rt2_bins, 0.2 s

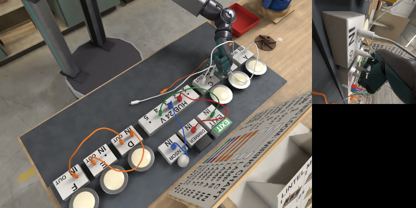R 792 -190 72, -31 -84 -43, 93 -37 4, 0, tips 18 36 104, 20 58 104, 7 33 70, -8 29 66, -17 29 61. Base. Camera 847 -764 769, -22 43 -87, 88 48 1

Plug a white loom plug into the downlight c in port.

0 129 126 128 126 129 128 255 128 128 128 128 128 128 128 128 128 128 128 128 128 128 128 128 128 128
